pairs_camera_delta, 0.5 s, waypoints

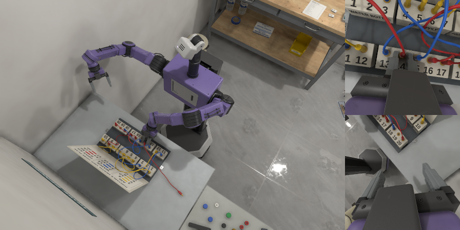R -452 -179 1596, 20 80 57, -91 37 -21, 94. L -180 182 1654, -33 78 53, -83 -51 23, 21. Base. Camera 2477, 1 -44 -90

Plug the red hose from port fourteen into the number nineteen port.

R: position x=+0 y=+0 z=+0 | L: position x=+34 y=-60 z=-76 rotation rx=-3.3 ry=+9.8 rz=+1.2 | base forward=+0 left=+0 turn_left=+0.0
